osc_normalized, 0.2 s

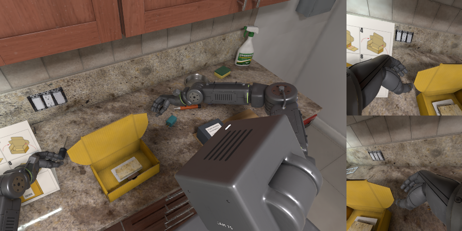R 616 -177 182, 1 75 -66, 98 -13 -13, 27, tips 13 19 104, 18 59 105, 3 59 105, -10 60 102, -23 62 92. L 599 230 182, 6 -75 -66, -97 -20 14, 27, tips 13 -19 104, 18 -59 105, 3 -59 105, -11 -60 102, -23 -61 92. Base. Camera 42 165 868, 55 -42 -73, -57 -82 4

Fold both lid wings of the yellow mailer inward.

[0.009, 0.004, 0.000, 0.009, 0.005, 0.003, 0.31, 0.000, 0.000, 0.000, 0.000, 0.000, 0.000, 0.000, 0.000, 0.000, 0.000, 0.000, 0.000, 0.000, 0.000, 0.000, 0.013, -0.005, -0.001, 0.000, 0.000, 0.000, 0.32, 0.000, 0.000, 0.000, 0.000, 0.000, 0.000, 0.000, 0.000, 0.000, 0.000, 0.000, 0.000, 0.000, 0.000, 0.000, 0.000, 0.000, 0.000]
